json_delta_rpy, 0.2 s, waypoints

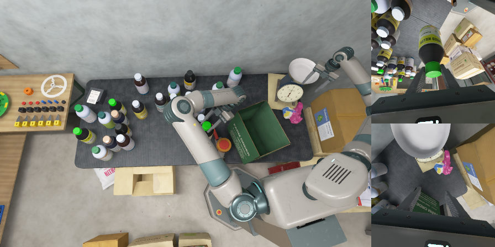R 567 -501 1156, -10 15 -98, -84 -55 0, 80. L 477 226 1221, -20 59 -78, -95 -33 0, 49. Base. Camera 171 417 2279, 32 -7 -95, -28 -96 -2

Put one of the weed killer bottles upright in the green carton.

{"right": {"position": {"x": -0.1, "y": -1.3, "z": 0.3}, "rotation": {"roll": 0.0, "pitch": -0.1, "yaw": 0.0}}, "left": {"position": {"x": -30.2, "y": -53.3, "z": 47.6}, "rotation": {"roll": 0.3, "pitch": 0.1, "yaw": 2.7}, "grip": 0.31}, "base": {"forward": 0.1, "left": 0.2, "turn_left": 0.0}}
